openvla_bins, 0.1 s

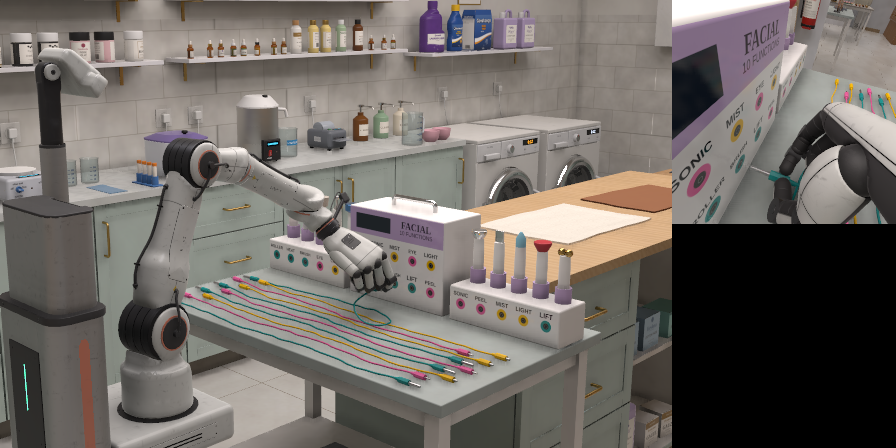R 106 168 2395, 29 81 51, 71 17 -68, 0, tips 24 52 155, 26 79 157, 9 64 89, -14 61 79, -31 60 72. Base. Camera 746, 0 -98 -22

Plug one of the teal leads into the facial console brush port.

130 127 129 126 129 130 0 128 128 128 128 128 128 128 128 128 128 128 128 128 128 128 128 128 128
